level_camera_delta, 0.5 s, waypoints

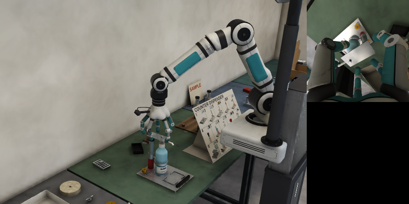R 42 734 1448, 1 100 0, 61 0 79, 76, tips 0 -47 146, 65 -21 146, 27 37 147, -27 37 147, -65 -21 146. Base. Camera 943, 1 37 93, 100 -3 0

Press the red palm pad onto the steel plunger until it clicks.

R500492500501500501505t500497500i491503500m501502500r499502500l510504501 B500500500
